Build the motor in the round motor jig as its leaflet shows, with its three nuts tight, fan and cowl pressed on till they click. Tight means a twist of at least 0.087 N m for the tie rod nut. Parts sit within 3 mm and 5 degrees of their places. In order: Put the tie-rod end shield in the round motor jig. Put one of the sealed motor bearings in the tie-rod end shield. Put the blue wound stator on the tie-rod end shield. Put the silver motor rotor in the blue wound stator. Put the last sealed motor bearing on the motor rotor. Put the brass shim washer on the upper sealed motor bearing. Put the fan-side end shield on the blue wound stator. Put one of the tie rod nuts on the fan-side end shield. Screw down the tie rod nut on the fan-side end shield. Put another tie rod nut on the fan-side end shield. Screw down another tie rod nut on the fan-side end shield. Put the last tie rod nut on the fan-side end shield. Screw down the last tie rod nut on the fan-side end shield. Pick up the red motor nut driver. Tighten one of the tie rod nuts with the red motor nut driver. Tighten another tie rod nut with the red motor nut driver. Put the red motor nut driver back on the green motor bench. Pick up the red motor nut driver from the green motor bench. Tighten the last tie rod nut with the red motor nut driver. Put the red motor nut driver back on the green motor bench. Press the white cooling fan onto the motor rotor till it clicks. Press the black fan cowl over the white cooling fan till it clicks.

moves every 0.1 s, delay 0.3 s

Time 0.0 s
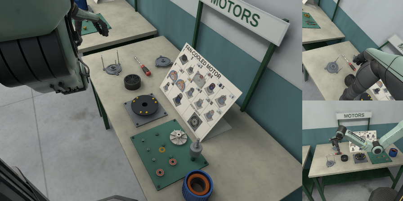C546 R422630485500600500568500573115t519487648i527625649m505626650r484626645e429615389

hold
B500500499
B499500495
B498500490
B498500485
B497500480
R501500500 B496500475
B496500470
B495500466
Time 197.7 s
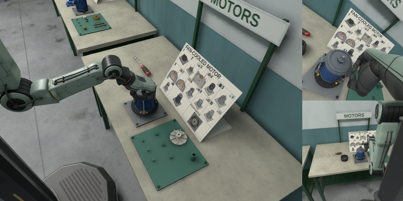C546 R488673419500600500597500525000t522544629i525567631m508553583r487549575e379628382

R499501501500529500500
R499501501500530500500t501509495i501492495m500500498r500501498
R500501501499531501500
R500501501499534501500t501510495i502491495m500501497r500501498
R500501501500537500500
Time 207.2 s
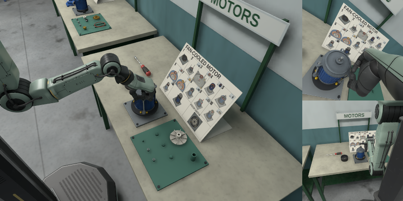C546 R488673419499600500599501511000t522544629i525567631m508554578r487551569e379628382

R499501501499530500500
R499501501499532500500m500501499r500501499
R499501501500535500500
R500501501500531500500t501507496i501493496r500500499
Rt500501499i500499499m500499501r500499501
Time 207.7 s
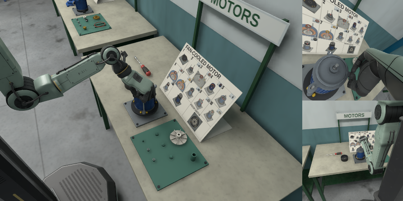C546 R487673419500600500590500456000t523544629i525567631m508554577r487551568e385628385

R501501501t500499500i500501500
R501501501500498501500
R501500501500492501500t501499500i500502500
R501500500500479500500t501498500i500502500
R501500499500468500500t501497500i500503500
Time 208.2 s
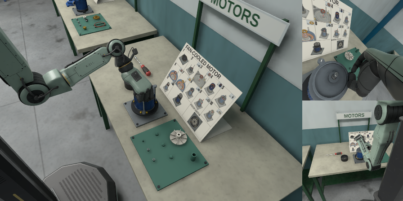C546 R487673420500600500576500435000t522543629i525567631m508553577r487551569e390628389

R500500499500466500500t500497500
R500499499501468499500t500499500m500500502r500499501
R501499500501469499500t499501500i499501500m500499506r500498506
R502500500500471499500m500499508r500499506
R502500500500472499500m500499508r500499507
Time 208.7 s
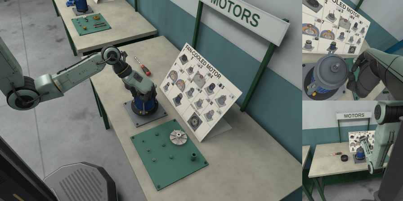C546 R488673419499600500598501481003t523540629i525571631m508553577r487551569e381628383

R501500500501473500500t500501500i500498499m500500507r500499506
R500500500501483500500t500505500i501494500
hold
R499500500500501500500t500505500i501495500
R500500500500504500500t500501499i500498499
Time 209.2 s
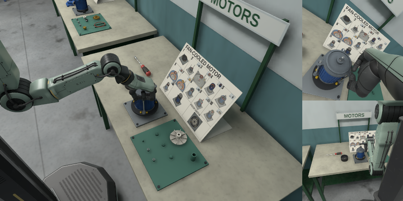C546 R488673420500600500596500529000t522542629i524569631m508552589r487548579e379628382

R500501500500511500500t501503498i501496497m500500498r500500499
R499501500500521500500t501503497m500500497r500501497
R499501500500527500500t501505497i501494497m500500497r500500497
R499501500500529500500m500500497r500500497
R499500501500529500500t501506497m500500497r500500497
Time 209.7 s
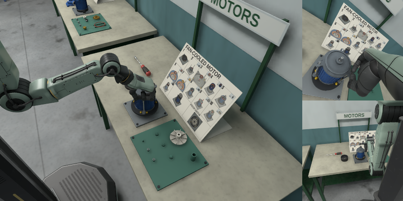C546 R488673419500600500599500512000t522544629i525567631m508552588r487548578e379628382

R499500501500530500500t501507497i501493497m500500497r500501497
R499500501500532501500i501492496m500500497r500501497
R499500501499535501500
R499500501499531500500t501505498i501495498
Rt500501500i500499500m500500501r500500501
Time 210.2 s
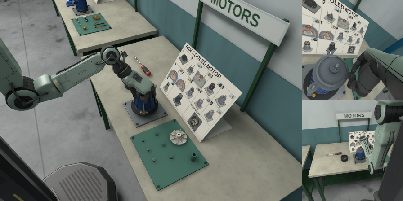C546 R487673419500600501590500456000t522544629i525567631m508552583r487549573e385628385

Rt500499500i500501500
R500501501500498501500
R501501500500492501500t500498500i500502500m500500501
R501501500500479501500t500498500i500502500
R501500500500468500500t500498500i500502500
